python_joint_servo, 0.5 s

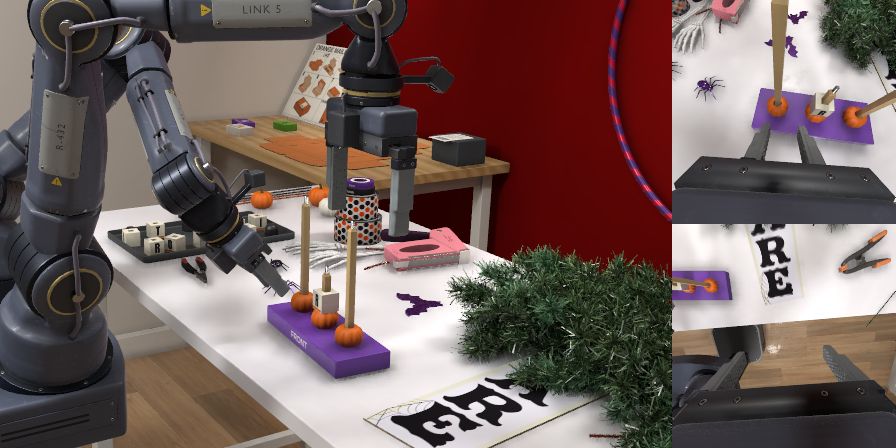R joints -3 1 -36 75 -16 93 -36, 321 -501 302, 0 0 -100, 0 -100 0, 110. L joints -32 55 36 105 -91 70 116, 405 -141 91, 65 -2 -76, -3 -100 0, 38. Torso joints 503. Base. Camera -254 -1316 571, 53 80 -27, 84 -54 3
right.servo_j([-0.047, 0.021, -0.632, 1.306, -0.279, 1.620, -0.625])
right.gripper.move(0.110)
left.servo_j([-0.567, 0.962, 0.636, 1.830, -1.591, 1.216, 2.026])
left.gripper.move(0.038)
torso.move(0.503)
base.move(0.000, 0.000, 0.000)

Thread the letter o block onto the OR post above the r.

right.servo_j([-0.047, 0.021, -0.632, 1.304, -0.279, 1.621, -0.626])
left.servo_j([-0.344, 0.730, 0.608, 2.120, -1.614, 1.139, 2.128])
